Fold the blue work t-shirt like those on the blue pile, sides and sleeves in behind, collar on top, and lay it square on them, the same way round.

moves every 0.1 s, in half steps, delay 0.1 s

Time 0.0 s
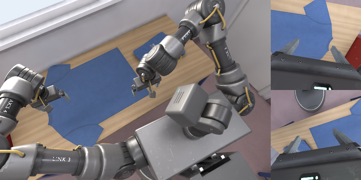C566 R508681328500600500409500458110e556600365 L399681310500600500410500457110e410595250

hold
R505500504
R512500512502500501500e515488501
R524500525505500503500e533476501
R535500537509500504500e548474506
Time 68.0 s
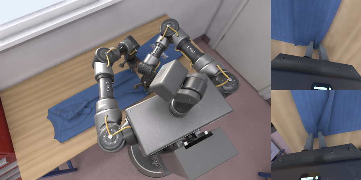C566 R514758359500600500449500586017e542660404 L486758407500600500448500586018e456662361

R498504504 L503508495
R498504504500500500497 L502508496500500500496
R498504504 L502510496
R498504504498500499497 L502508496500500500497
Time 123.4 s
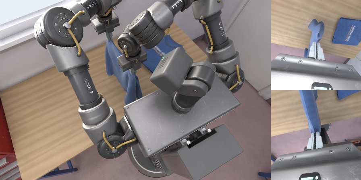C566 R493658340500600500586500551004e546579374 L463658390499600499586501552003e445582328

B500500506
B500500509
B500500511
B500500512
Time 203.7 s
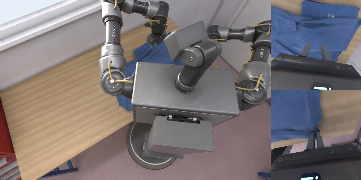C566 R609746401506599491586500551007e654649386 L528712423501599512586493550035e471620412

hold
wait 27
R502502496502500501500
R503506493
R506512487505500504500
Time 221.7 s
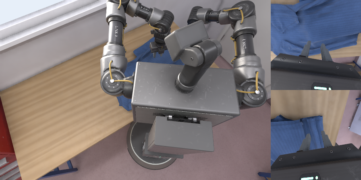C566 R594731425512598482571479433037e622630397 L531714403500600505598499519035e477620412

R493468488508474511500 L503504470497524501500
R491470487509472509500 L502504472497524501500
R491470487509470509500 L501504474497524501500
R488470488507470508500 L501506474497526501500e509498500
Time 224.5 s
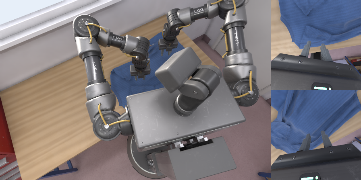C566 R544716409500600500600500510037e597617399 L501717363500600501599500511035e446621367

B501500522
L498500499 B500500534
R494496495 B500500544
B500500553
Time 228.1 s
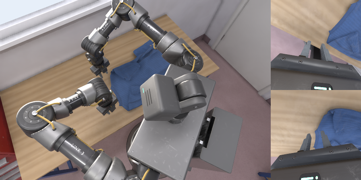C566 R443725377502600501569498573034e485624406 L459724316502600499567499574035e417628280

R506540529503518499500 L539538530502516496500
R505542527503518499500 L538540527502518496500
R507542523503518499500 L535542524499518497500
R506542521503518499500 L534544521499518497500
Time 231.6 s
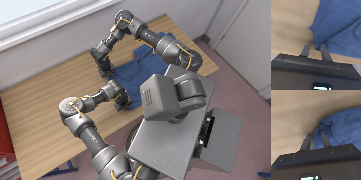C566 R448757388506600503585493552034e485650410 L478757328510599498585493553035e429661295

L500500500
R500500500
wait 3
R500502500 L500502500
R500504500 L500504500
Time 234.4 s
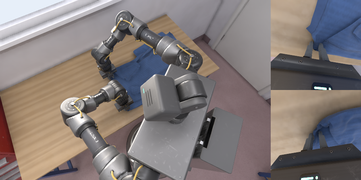C566 R449759389506600503585493552019e485651410 L479759328510599498585492553020e430663295

L504506502
R503506504500500500497 L504506502497500501495
R504506502
R504506502498500499497 L502504501500500500496
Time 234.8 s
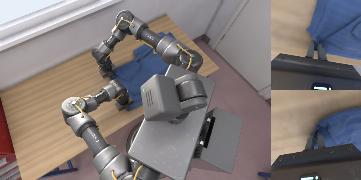C566 R449759389506600504585493552012e486651411 L480759329510599498585493553013e431662296

R505506503
R503508504500500500495 L502506501
R504506502500500500495
R504506502 L502506501
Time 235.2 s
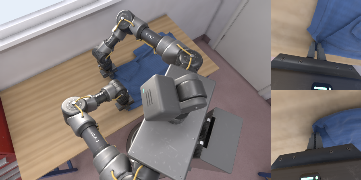C566 R450759389506600503585493552003e486651411 L480758329510599498585492553009e430662296

hold
hold
R502508501 L502504501
hold
hold
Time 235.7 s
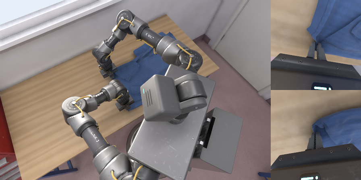C566 R450759389506600503585493552003e486651411 L480758329510600498585493553008e431662296

L499506502498500499495
R502506501
hold
hold
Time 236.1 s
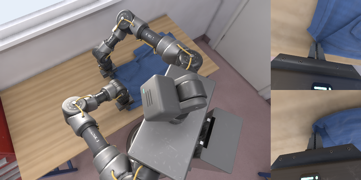C566 R450759389506600503585493552003e486651411 L480758329510599498585492553002e431663296

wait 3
R498504499 L496504498500500500490
R495502497503500499500 L493500497
R487496494 L488496492
R481490489504498502500 L483490489503500499500
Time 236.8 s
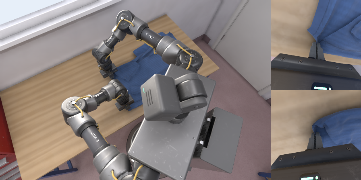C566 R449759389506600504585492552003e485651410 L479758329510599498585492553002e430662295

R472486484504498502500 L476488486
R468486480505498503500 L470488483504500497500
R459490474505500504500 L466492479502500496500
R458496473505500504500 L462496477504500497500
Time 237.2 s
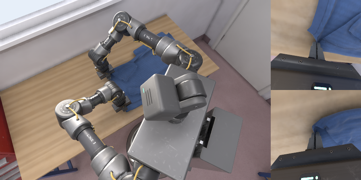C566 R444756386505600507585492552003e482650407 L475756326512599500585490552002e426661292

R455498474504500506500 L459500475504500497500
R453500473505500507500 L457500475504500497500
R453500473505500507500 L457500475504500497500
R452500470505500504500 L455500474
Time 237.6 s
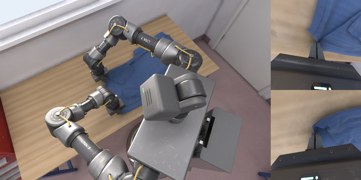C566 R434756380501599510585494552003e475651399 L466756321514599502584487552002e417660282

R452500470505500504500 L453500473503500499500
R450500469504500506500 L455500474504500500500
R450500469505498507500 L454500471505500498500
R450498469505498507500 L452500470
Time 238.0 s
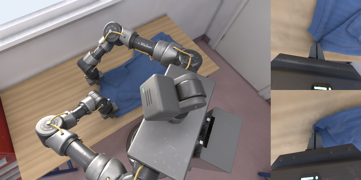C566 R424756375497599513585496552003e470652390 L457756316514599505584485552002e411659272

R450498469505500507500 L452500470504500497500
R448500470504500506500 L451500472
R450500471505500504500 L451500472504500497500
R450500471505500504500 L450500471e479490447
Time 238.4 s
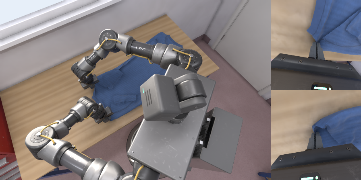C566 R415756369494599516585497552003e465654380 L447756310516599507584483551002e406658261

R450500469504500506500 L450500469504500497500e480488446
R449500468505500507500 L450500469504500500500
R451500472504498506500 L454500471504500500500
R457498475505498504500 L457498475503500499500
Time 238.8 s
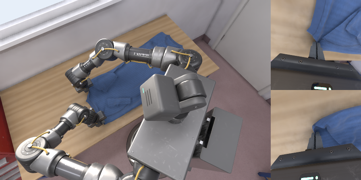C566 R405756363490598519585498552003e461657368 L438756304516598509584481551002e402656251

R465500481505500504500 L464500478
R471500482503500504500 L470500483503498499500
R478500490 L479500488
R486500493501500503500 L486500493
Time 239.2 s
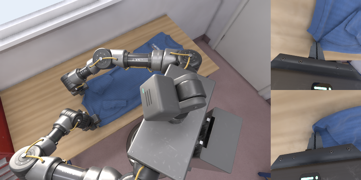C566 R399756360489597520585499553003e459659361 L432756301517598511584480551002e401656246

R494500495 L495500497
L498500499
hold
hold
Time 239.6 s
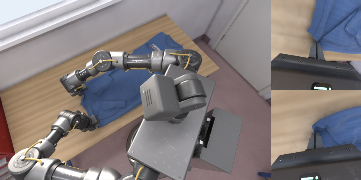C566 R398756359488597521585499552003e459660358 L431756300517598511584480551002e400655244

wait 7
R501500503 B500500501
L501500503 B500500502
R503500504 L501500503500502500500 B500500505
R504500506500502500500 L502500505 B500500507
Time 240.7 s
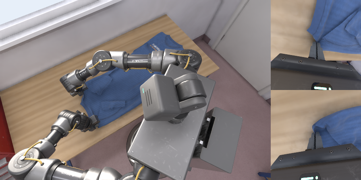C566 R398756359488597521585500553003e459660358 L430756300517598511583480551002e401655243

R505500509 L501500507500502500500 B500500510
R507500512500502500500 L502500510500504500500 B500500512
R510500516500504500500 L503500512 B500500515
R513500524 L505498518500504500500 B500500516
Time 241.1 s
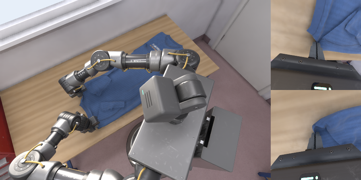C566 R396756356487597520584499554003e457660358 L430756298517598511583480552002e402655241

R516500530500506500500 L505498522500506500500 B500500518
R519500534500506500500 L506500525500508500500 B500500520
R522498537500508500500 L507500528500508500500 B500500522
R523498540500508500500 L506500529501508498500 B500500522
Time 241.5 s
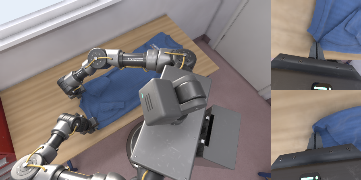C566 R395756354487597520583499556003e453658361 L430756296517598511582480554002e405656238

R524498543500510500500 L507500532501508498500 B500500523
R525500545500510500500 L508500535500508500500 B500500523
R526500548500510500500 L508500537500510500500 B500500524
R527500549500510500500 L507500537500510500500 B500500524
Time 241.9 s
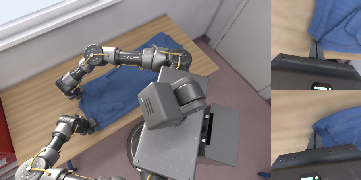C566 R394756353487597520583500556003e448657365 L430756296517598511581479554002e409656236

R529500550500510500500 L507500537500510500500 B500500524
R527500549500510500500 L507498537500510500500 B500500522
R527500549500510500500 L508498539500510500500e509494542 B500500521
R526500548500510500500 L507500537500510500500e509492542 B500500520
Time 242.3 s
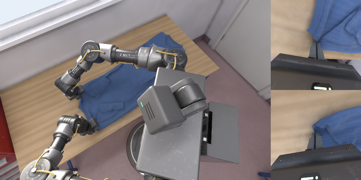C566 R394756353487597521583500556003e445655369 L430756295517598511581479554002e413656235

R526500546500508500500 L508500535500508500500 B500500519
R523500544500508500500 L507500532500508500500 B500500517
R523500540500508500500 L507500532502508501500 B500500515
R520500536500508500500 L506500529502508501500 B500500513
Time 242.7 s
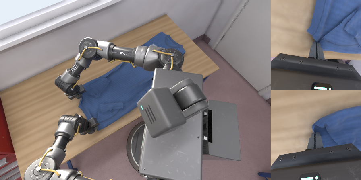C566 R395756354487597520583500556003e442655373 L430756296517598511582479554002e417655236

R519500534500506500500 L506500525500506500500 B500500511
R516500530500506500500 L505500522500506500500 B500500508
R515498525 L505500518 B500500506
R511498519501504498500 L504500515500504500500
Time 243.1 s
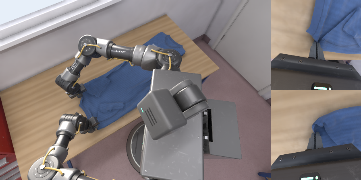C566 R396756356487597521584500555002e442654376 L430756298517598511583479553002e419656237

R511500519501504498500 L503498512500504500500
R514500516500504500500 L506498512 B502500501
R518500513 L512500508500502500500 B504500503
R519500507500502500500 L515500505500502500500 B506500505
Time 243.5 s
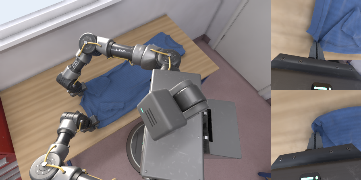C566 R398756358487597521585500553002e442654378 L430756300517598511583480551002e420656239

R520502505 L519502502 B508500507
R524500505500502500500 L522500504500502500500 B510500508
R531500509500502500500 L526500506500502500500 B512500509
R536500513500504500500 L529500510500504500500 B513500510
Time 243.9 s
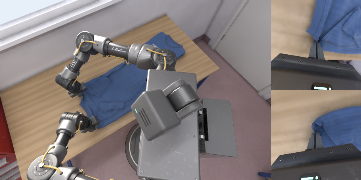C566 R397756357487597521584499554002e438654380 L430756299517598511583480552002e417656239

R542500514 L532500511500504500500 B514500511
R543500516500504500500 L537500511500504500500 B515500512
R546500516500504500500 L539498512500504500500 B516500512
R549500519500506500500 L539500512501506498500 B516500512
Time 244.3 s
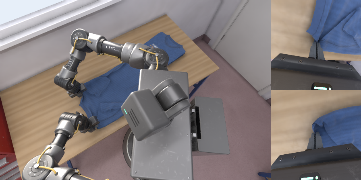C566 R396756357487597521584500555002e430653385 L430756298517598511583480553002e412657238

R550500520498506499500 L538500514501506498500 B516500513
R549500522498506499500 L540500515500506500500 B516500513
R546500520501506498500 L537498516500504500500 B515500512
R545500522 L535500515500504500500 B515500511
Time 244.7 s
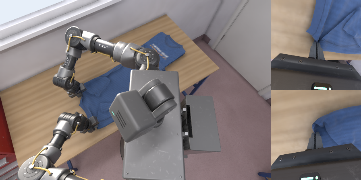C566 R396756356487597520584500554002e424653388 L430756298517598511583480552002e409658238

R543500521500504500500e513494524 L533500514500506500500 B514500510
R540500519500506500500 L531500515500506500500 B512500509
R535500519 L525500512500504500500 B510500508
R532498518500504500500 L523500511500504500500 B508500507
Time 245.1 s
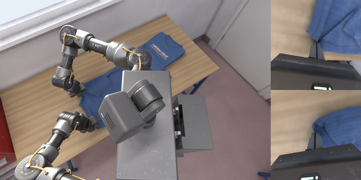C566 R396756357487597521584499554002e416653390 L429756299517598511583480552002e405659239

R526498515500504500500 L518500509 B507500505
R519500511 L514498509500504500500 B505500503
R514502509500502500500 L507498508
R509500509500502500500 L504500506
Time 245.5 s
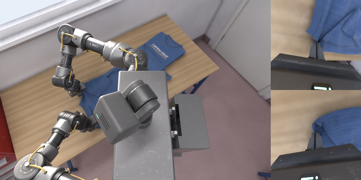C566 R397756358488597521585499553002e414653392 L430756300517598511583480551002e404659240

L503500504
R503498504 L503500504
hold
hold
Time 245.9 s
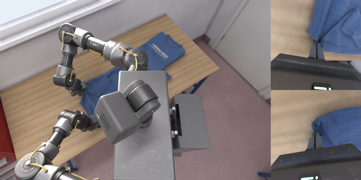C566 R398756359488597521585500553002e415653393 L430756301517598511584480551002e404659241

hold
R502500501
hold
hold
R498500499
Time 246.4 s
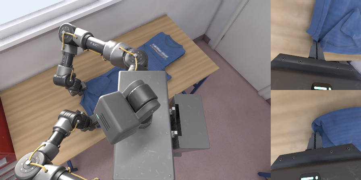C566 R398756359488597521585500553002e415653393 L430756301517598511584480551002e404659241

hold
L498500499
R497498496 L495500496
R490498493501500498500 L488500492
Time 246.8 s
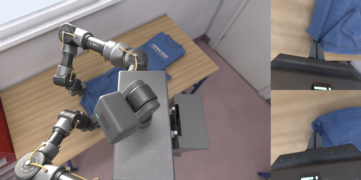C566 R398756359488597521585500553002e415653393 L430756300517598511584480551002e404659241

R482498487 L484500488501500498500
R475498483502500496500 L475498483502500496500
R468498478502502496500 L468498478
R461496475502502496500 L461498475502500496500
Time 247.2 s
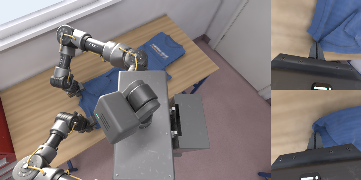C566 R393756356490597522585497552003e413653388 L425756297519598511583478551002e403658236

R458496473502502496500 L460500472502500496500
R456498472502500496500 L457500470502500496500
R455498469502500496500 L456500472504500497500
R456498472502500496500 L458500473504500495500
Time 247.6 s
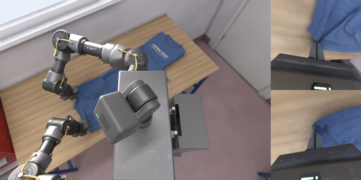C566 R386755352492597523586495552003e410653382 L418756293520597512583476551002e402658231

R454498471503502495500 L458500473
R456498472 L458498473502498496500
R456498472502502496500 L457498475502498496500
R453498473502500496500 L455500474502500496500
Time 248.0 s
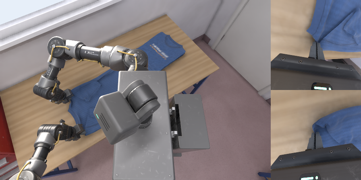C566 R376755346496597524586491550003e405654371 L409755287523596515582473551002e401657224

R453500473503500495500 L456500472502500496500
R455500474 L456500472502500496500
R456500472504502497500 L456498472502500496500
R455500474502502496500 L459500475502500496500
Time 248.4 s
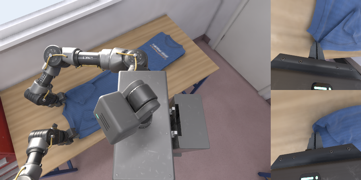C566 R368755341499597525586488550003e403655362 L401756282525595516581470550002e400656221

R457502475503502495500 L460502476504500495500
R462504477501500494500 L464506478
R468506480 L469506481502500496500
R476504486 L477504487
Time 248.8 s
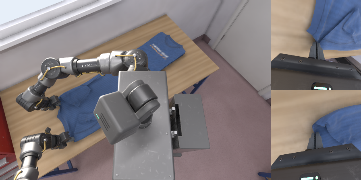C566 R359756336504596526585483549003e402659344 L393756277528594518580467550002e400657219

R483502489500500500500 L486502493501500498500
R489500495 L493502497
L496502498
hold
